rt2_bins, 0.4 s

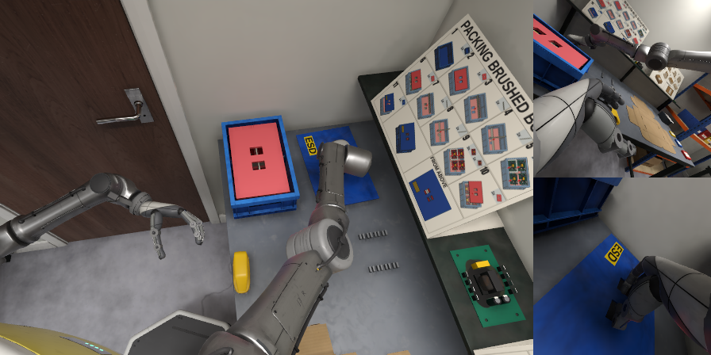R 807 -383 805, 8 -14 -99, 90 44 1, 11, tips 16 28 122, 19 63 123, 7 47 77, -11 44 69. L 370 -23 951, -78 -59 -21, -60 80 0, 81, tips 11 -3 134, 25 -99 136, 6 -100 136, -11 -100 132. Base. Camera 187 -297 1766, 47 12 -88, 25 -97 0

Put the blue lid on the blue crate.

0 126 127 138 128 128 128 255 128 126 129 127 130 130 128 128 125 128 128 124 128 128 128 128 128 128 56 128 128 128 128 128 128 128 128 128 128 128 128 128 128 128
